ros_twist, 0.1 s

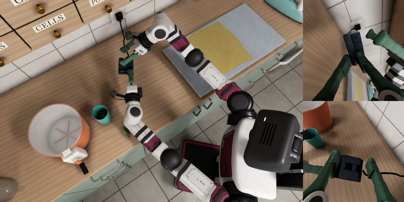R 617 -324 193, 71 30 -64, 26 -95 -16, 62. L 580 -273 133, 30 -95 -13, -2 -14 99, 11. Camera 391 148 960, 8 -35 -93, -98 -20 -1

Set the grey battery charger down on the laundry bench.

right_twist: {linear: {x: 0.022, y: 0.014, z: -0.085}, angular: {x: 0.00, y: 0.00, z: 0.00}}
right_gripper: {position: 0.062}
left_twist: {linear: {x: 0.000, y: 0.000, z: 0.000}, angular: {x: 0.00, y: 0.00, z: 0.00}}
left_gripper: {position: 0.000}
